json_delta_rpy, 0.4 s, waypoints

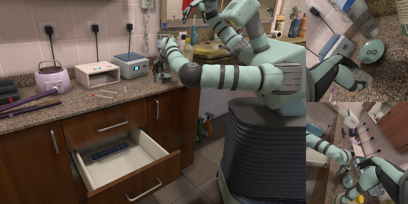R 457 -129 646, 0 0 -100, 100 0 0, 81, tips 13 -10 103, 18 89 104, 3 90 105. L 629 -146 363, 0 0 -100, -64 77 0, 30, tips 13 -15 105, 18 -58 105, 4 -59 105. Camera 561 899 673, 9 -91 -41, -100 -10 -1

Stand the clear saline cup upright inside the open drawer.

{"right": {"rotation": {"roll": -0.1, "pitch": -0.1, "yaw": 0.0}}, "left": {"position": {"x": 0.1, "y": 0.0, "z": 6.2}, "rotation": {"roll": 0.0, "pitch": -0.1, "yaw": 0.0}, "grip": 0.19, "thumb": {"thumb_x": 0.2, "thumb_y": -6.0, "thumb_z": -0.7}, "index": {"index_x": -0.2, "index_y": 3.4, "index_z": -0.7}, "middle": {"middle_x": 0.1, "middle_y": 2.4, "middle_z": -0.5}}}
